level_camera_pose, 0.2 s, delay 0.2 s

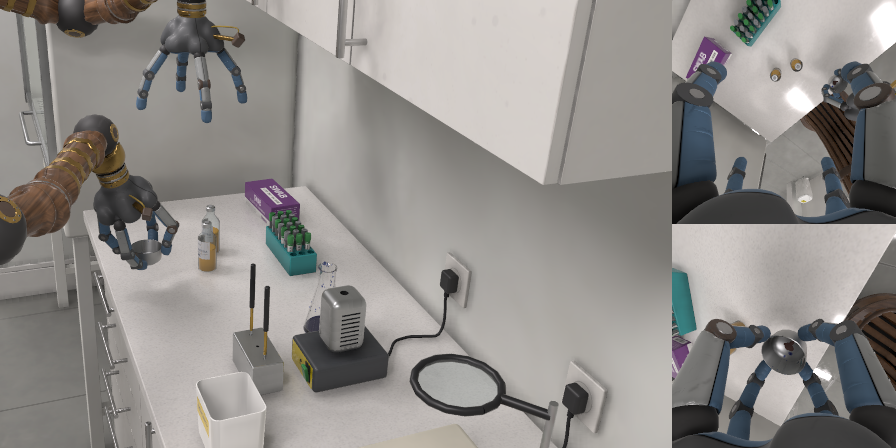R -349 799 1502, 26 94 20, -96 24 13, 61, tips 0 -40 179, 40 0 179, -1 41 178, -40 0 178. L -277 523 1683, 0 100 0, 40 0 -92, 195, tips 0 110 179, 110 0 179, 0 -110 179, -110 0 179. Camera 904, 3 43 90, 100 -6 0
R413700625526594520404524513061t500500500i500500500m500500500r500500500 L431631671500600500540500408195t500500500i500500500m500500500r500500500

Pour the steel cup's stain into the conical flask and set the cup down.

R406716627526594520404523518046t500503499i494501498m501493497r503500499
